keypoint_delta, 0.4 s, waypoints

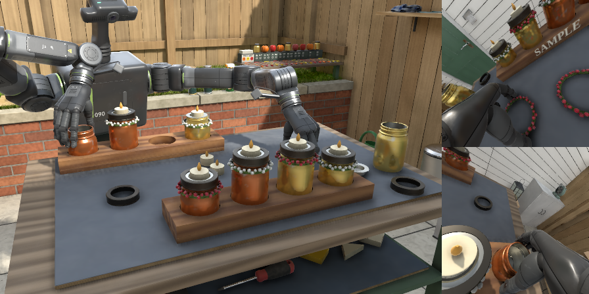R -375 342 967, 2 100 -2, -18 -1 -98, 91, tips 15 -5 125, 21 101 125, 4 100 126, -12 97 122, -27 96 107. L 214 405 980, 1 100 -1, -48 1 88, 88, tips 15 6 124, 24 -97 125, 6 -97 125, -10 -40 66, -21 -39 60. Base. Camera 1290, 0 36 93, 100 0 0

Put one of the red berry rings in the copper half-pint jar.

R495433485501499508500502499t500498500i500501500m500501500r500505500l500505497 L500500501508500484492500513t500491501i500504501m500501500r500500496l500500496 B500500500
